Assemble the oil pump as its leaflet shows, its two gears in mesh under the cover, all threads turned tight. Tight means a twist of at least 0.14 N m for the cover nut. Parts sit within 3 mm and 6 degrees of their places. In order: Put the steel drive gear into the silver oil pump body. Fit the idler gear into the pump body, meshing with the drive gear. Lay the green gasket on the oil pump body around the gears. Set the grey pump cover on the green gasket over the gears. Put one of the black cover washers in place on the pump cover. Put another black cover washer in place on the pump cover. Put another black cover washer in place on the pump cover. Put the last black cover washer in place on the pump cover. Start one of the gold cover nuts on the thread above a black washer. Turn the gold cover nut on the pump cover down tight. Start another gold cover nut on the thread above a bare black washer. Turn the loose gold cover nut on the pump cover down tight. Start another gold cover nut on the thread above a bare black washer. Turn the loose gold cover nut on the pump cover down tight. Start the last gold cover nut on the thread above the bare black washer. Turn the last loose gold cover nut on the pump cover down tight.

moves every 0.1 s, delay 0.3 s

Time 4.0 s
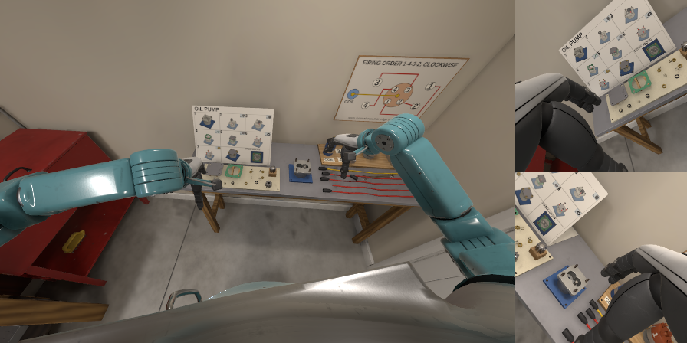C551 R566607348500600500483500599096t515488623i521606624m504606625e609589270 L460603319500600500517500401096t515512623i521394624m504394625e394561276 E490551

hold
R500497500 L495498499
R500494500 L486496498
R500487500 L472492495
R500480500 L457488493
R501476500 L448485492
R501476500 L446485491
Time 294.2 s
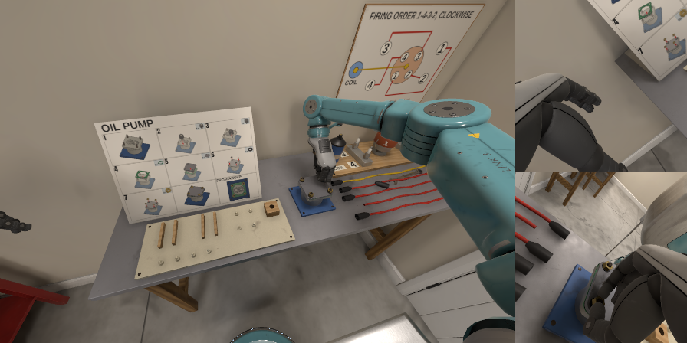C544 R552605350500600501501501400001t518534606i518558608m506543572e581541315 L383583278500600500525500403096t515512623i521394624m504394625e376519185 E486544

R501501502500558500500i503488493m500500497
R502501502500557501500e546494468
R503501501500557501500m500500497
R503501500500555501500
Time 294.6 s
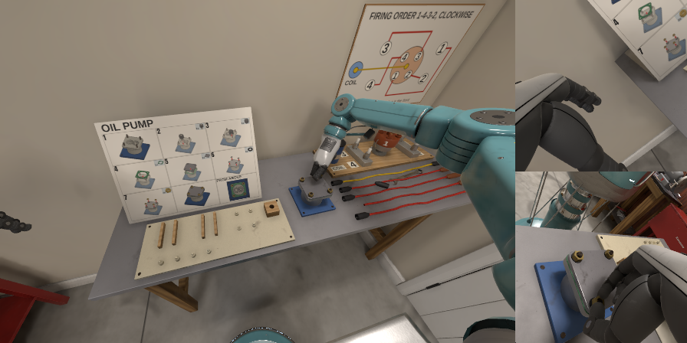C544 R552605350501600501427501431001t518534606i518558608m506543568e597542308 L383583278500600500525500403096t515512623i521394624m504394625e376519185 E486544

R502501499500550500500
R502501499500545500500t503510495m500501498e521491476
R501501499501541500500
R501501498501538501500
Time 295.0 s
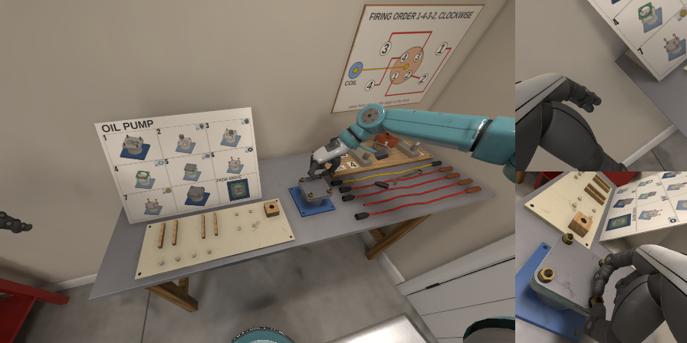C544 R553605351501600500400501506000t517534606i526556608m506543565e614540295 L383583278500600500525500403096t515512623i521394624m504394625e376519185 E486544

R500501498500536501500
R500501498500536500500e504505495
R500501498500538500500t504510495i495489492m500501500
R500501499501540500500
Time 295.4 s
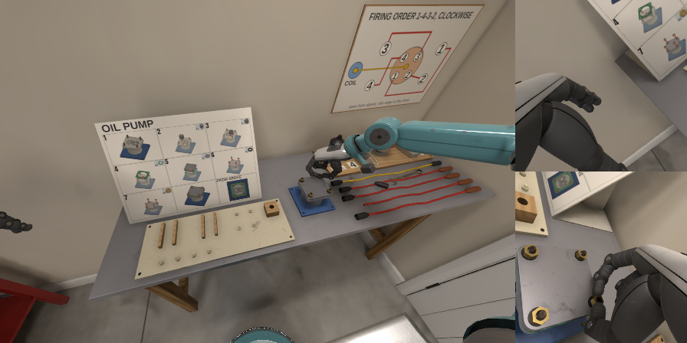C544 R554605351501600500421501562001t517535606i526556608m506544563e620537288 L383583278500600500525500403096t515512623i521394624m504394625e376519185 E486544

R500501499501545500500
R500501499501551500500
R499501499500556500500e470497533
R499501499500557500500
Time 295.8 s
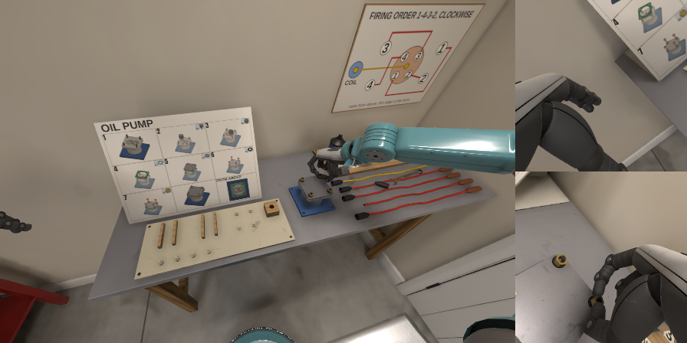C544 R554605350501600499465501594001t517534606i525556608m506545563e621538287 L383583278500600500525500403096t515512623i521394624m504394625e376519185 E486544

R499500499500557499500t505511495i497488492
R499500500500557499500e456502532
R499501499500558499500t504511494i499489493
R499501499500558499500i502490494e458502523
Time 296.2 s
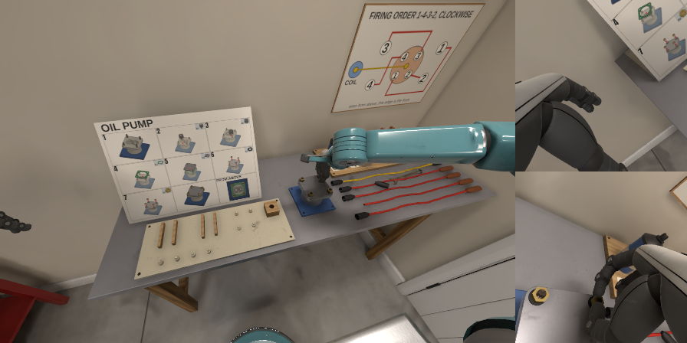C544 R554605350499600499540501592001t518534606i525556608m506545563e610537299 L383583278500600500525500403096t515512623i521394624m504394625e376519185 E486544

R498501499499557499500e459491519
R498501500499557499500e459482516
R499501500500543499500t501505498i501495498e470484510
R499500501500521499500t500500501i501500500
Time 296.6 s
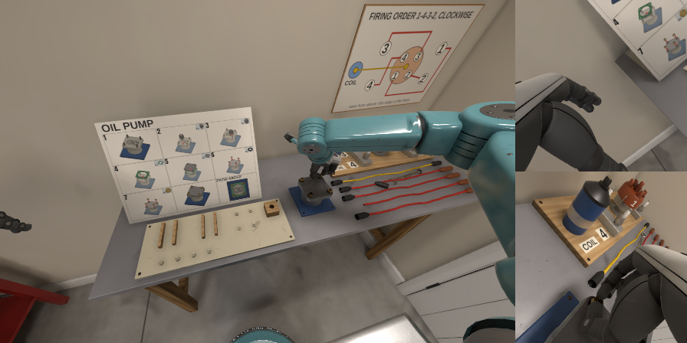C544 R554605349499600500597502523002t520534607i518557608m506545563e589538312 L383583278500600500525500403096t515512623i521394624m504394625e376519185 E486544

Rt500499500i501501500
Rt500498500i500502500
Rt500497500i500502500
Rt500496500i500503499
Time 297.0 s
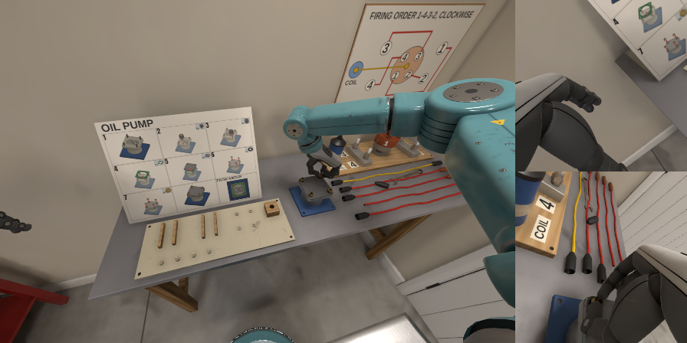C544 R553605349499600500597501474003t520533607i519558608m506545563e582533314 L383583278500600500525500403096t515512623i521394624m504394625e376519185 E486544

Ri500504499
R500500500500496500500t499499500i499504500m500499502
R501500500500476500500t498501500m500499506
R502500500500455500500i499501500m500498507e522489491
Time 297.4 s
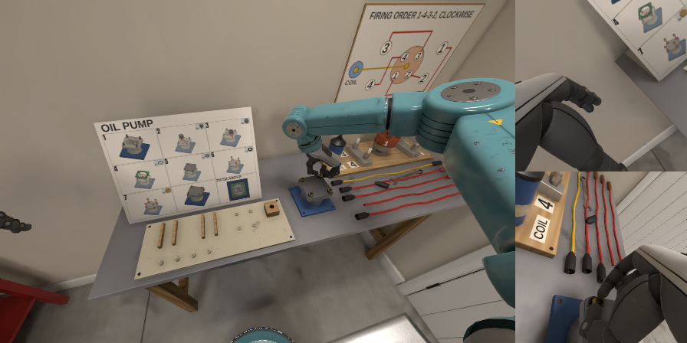C544 R553605349499600499597500475007t520530607i519560608m506545563e581533314 L383583278500600500525500403096t515512623i521394624m504394625e376519184 E486544

R502500501500443500500m500499507
R501500501500441500500t499500500m500500505e535488483
R500501501500441500500m500500504
R500500500500441500500e546504473
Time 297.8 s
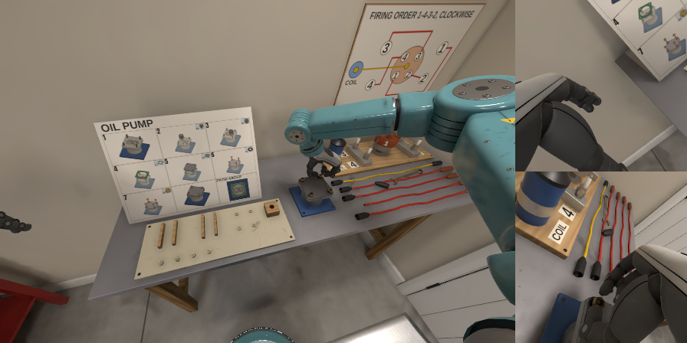C544 R554605349500600499598500518009t519530607i518564608m506543569e589530311 L383583278500600500525500403096t515512623i521394624m504394625e376519184 E486544

R500500501500441501500
R501500502500441501500e549516462
R501500502500443500500
R501500501500445500500
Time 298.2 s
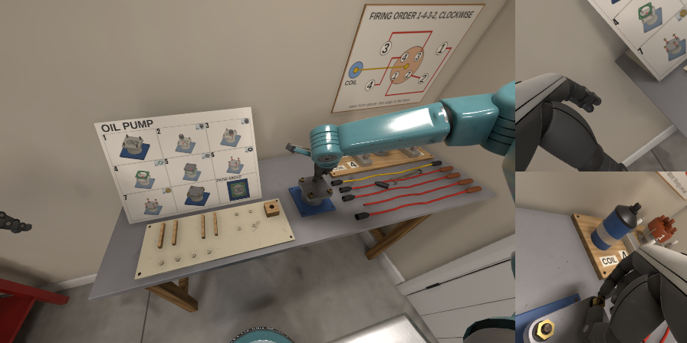C544 R554605350500600499560501580008t518530607i518564608m506543574e602530304 L383583278500600500525500403096t515512623i521394624m504394625e376519185 E486544

R500499502500452501500
R500500502500459501500
R500500502500463501500
R500500502500465500500
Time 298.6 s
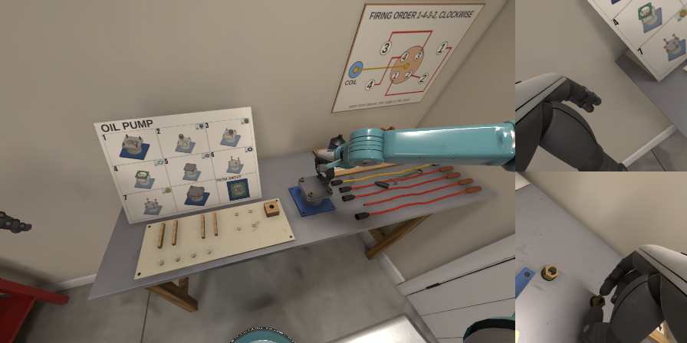C544 R554605350501600499481501598008t518530607i518564608m506543574e618534290 L383583278500600500525500403096t515512623i521394624m504394625e376519184 E486544

R500500502500466500500
R500500501500466500500
R499500500500465500500
R499500499500460500500
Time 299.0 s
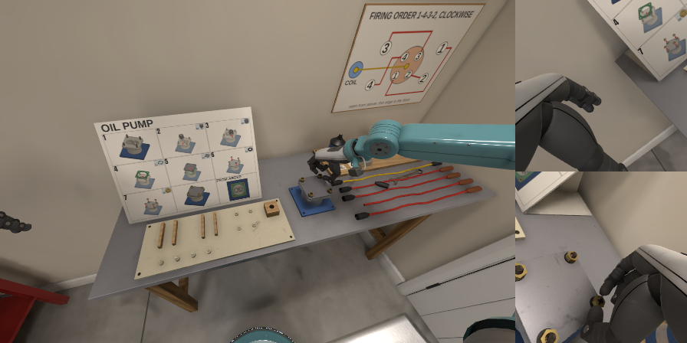C544 R554605350501600499432501574008t518530607i518564608m506543574e621535287 L383583278500600500525500403096t515512623i521394624m504394625e376519184 E486544

R498500499500455500500
R498500500500449501500
R498500500500444501500
R498500499500441500500
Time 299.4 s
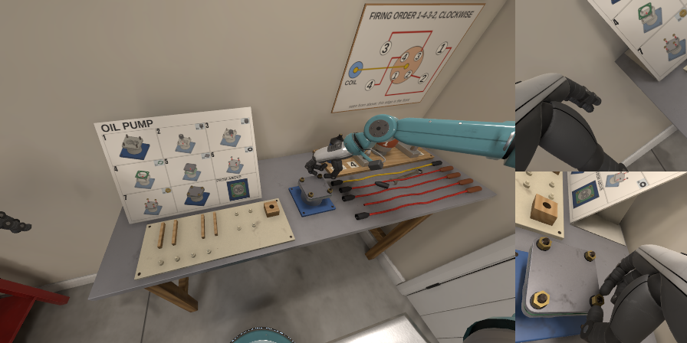C544 R554605351502600500405501531008t518530607i518564608m506543574e617537291 L383583278500600500525500403096t515512623i521394624m504394625e376519185 E486544

R498500498500441500500e452503533
R499500498500441499500
R500500499501440499500
R500501499501440499500e455499519
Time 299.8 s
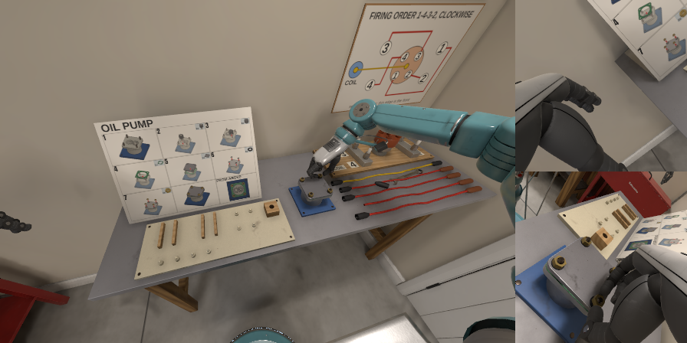C544 R553605350500600501410500455008t518530607i518564608m506543574e604541304 L383583278500600500525500403096t515512623i521394624m504394625e376519184 E486544

R501500499500440499500
R502499500501453498500t500505500i501495500
R502500500501475498500
Ri501495500
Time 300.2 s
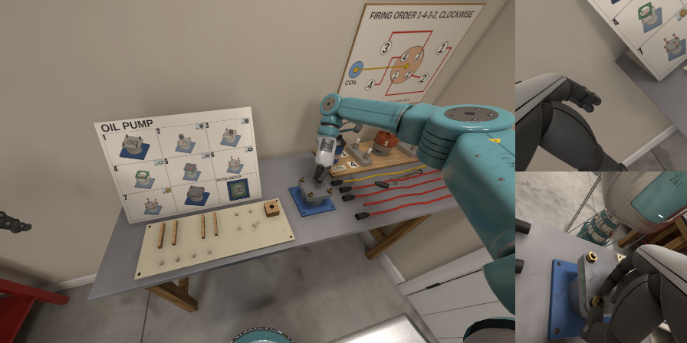C544 R552605350498600500475500403008t518530607i518564608m506543574e585542313 L383583278500600500525500403096t515512623i521394624m504394625e376519184 E486544

Rt500498500i500495500
R500500500i500495500
Rt500502498i500497498m500501499
R500500501500513500500t500507496i501494495m500500497
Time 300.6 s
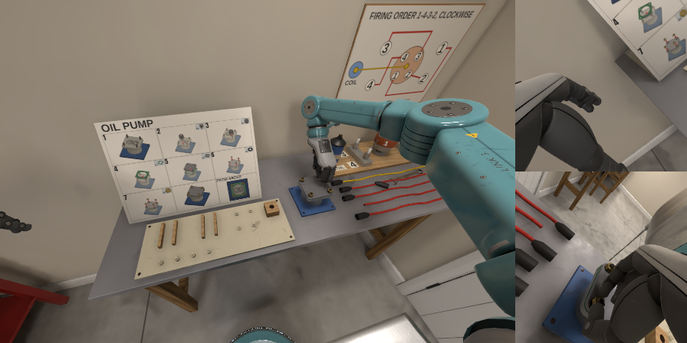C544 R553605350499600500518500402003t518533607i519559608m506543574e579541315 L383583278500600500525500403096t515512623i521394624m504394625e376519184 E486544

R500500502500536500500t501511494i502491493m500500497e513501496
R500500502500553500500t501509496m500500497
R500500502500559500500t501510496i502488494m500500497
R501500502500560500500m500500497e546499480
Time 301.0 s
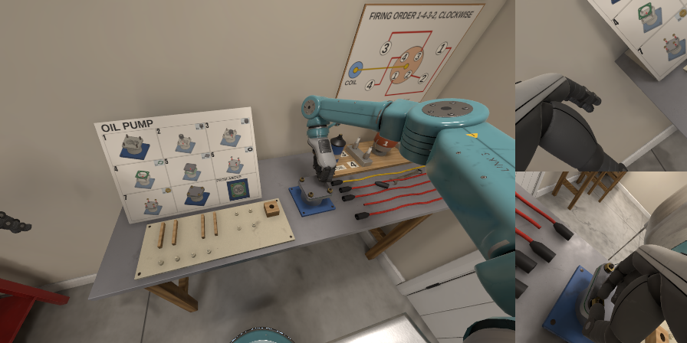C544 R553605349500600500511501401002t518533606i518558608m506544573e580541315 L383583278500600500525500403096t515512623i521394624m504394625e376519185 E486544

R501500502500560500500m500500497
R501501502500560500500t501510495m500500497e549495470
R502501502500560501500
R502501501501557501500m500500497
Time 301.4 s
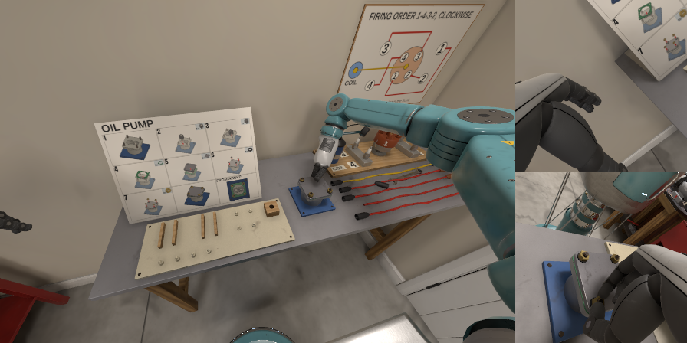C544 R552605350501600501429501430001t518534606i518558608m506543568e599541307 L383583278500600500525500403096t515512623i521394624m504394625e376519185 E486544

R502501501501553501500e533492468
R502501501500549501500
R502501500500543501500m500501498
R502501500500539500500
